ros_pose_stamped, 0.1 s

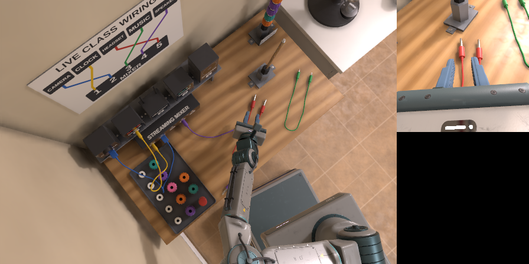R 571 40 60, 59 -56 -58, -68 -73 0, 28. Camera 456 333 1206, 13 -7 -99, -45 -89 0
pose: {position: {x: 0.5715, y: 0.0403, z: 0.0602}, orientation: {x: 0.826, y: -0.326, z: 0.427, w: 0.170}}
gripper: {position: 0.0283}

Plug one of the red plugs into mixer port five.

pose: {position: {x: 0.5939, y: 0.0223, z: 0.0461}, orientation: {x: 0.827, y: -0.327, z: 0.424, w: 0.169}}
